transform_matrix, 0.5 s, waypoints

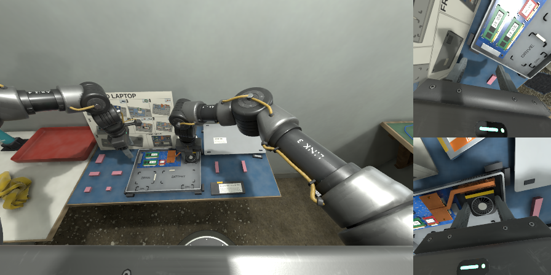R 513 80 29, 0 -1 -100, 4 -100 1, 55. L 516 360 87, 0 0 -100, -95 -31 0, 66. Base. Head 0 50. Camera 127 1 643, 64 0 -77, 0 -100 0
right matrix: 0.999 0.038 0.003 0.513 0.038 -0.999 -0.006 0.080 0.002 0.006 -1.000 0.029; gripper: 0.055
left matrix: 0.311 -0.950 0.000 0.516 -0.950 -0.311 -0.004 0.360 0.004 0.001 -1.000 0.087; gripper: 0.066
base: 0.000 0.000 0.000
head: 0.002 0.877

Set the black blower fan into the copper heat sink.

right matrix: 0.999 0.047 0.003 0.513 0.047 -0.999 0.003 0.080 0.003 -0.003 -1.000 0.023; gripper: 0.042
left matrix: 0.311 -0.950 0.000 0.515 -0.950 -0.311 -0.003 0.359 0.003 0.001 -1.000 0.087
head: 0.002 0.876
